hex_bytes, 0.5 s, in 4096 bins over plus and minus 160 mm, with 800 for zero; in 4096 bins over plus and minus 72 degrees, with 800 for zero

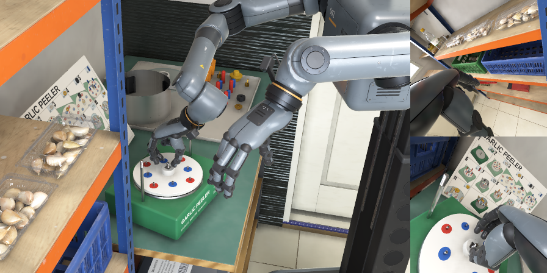R -71 826 1164, 0 100 1, -92 0 39, 29, tips 18 28 122, 26 74 124, 6 73 123, -13 40 64. L 86 573 783, 0 100 1, 81 -1 59, 96, tips 17 13 122, 29 -106 123, 6 -107 125, -18 -107 121. Base. Camera 958, 2 54 84, 100 -3 0

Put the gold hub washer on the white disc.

7C48346DA81081781C7CF7F979281280582880580082D810800800818800800800800800800000800800800800800800800800800800800800800800800
